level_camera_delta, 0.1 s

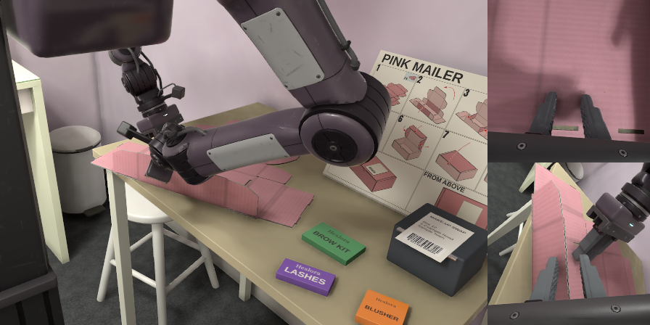R -156 472 898, -24 53 81, 29 -76 58, 25. L -136 533 1019, 45 86 -23, -46 1 -89, 29. Base. Camera 551, 2 47 88, 100 -5 0

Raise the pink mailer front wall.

R510509522500500500500 L496505498500500502501
